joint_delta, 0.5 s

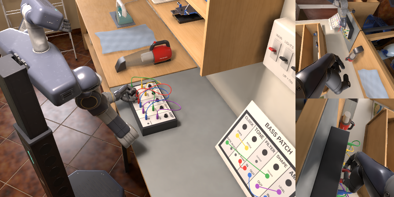R joints 29 25 -111 94 -62 -99 29, 436 -89 925, 56 -77 -29, 82 50 26, 0, tips 11 37 105, 19 55 108, 6 45 63, -10 43 56, -22 42 51. L joints -84 -67 124 73 117 -91 -133, 425 518 1111, 82 0 -57, 0 100 -1, 8, tips 18 -30 107, 18 -64 108, 7 -43 74, -10 -40 66, -21 -39 60. Torso joints 627. Base. Camera -356 -1067 2053, 49 56 -67, 73 -68 -3

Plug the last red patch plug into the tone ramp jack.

R506494494490517505495500t508521487i505479483m500500500r500500500l500500500 L500499500501500501501501t500500500i500500500m500500500r500500499l500500500 B500500500
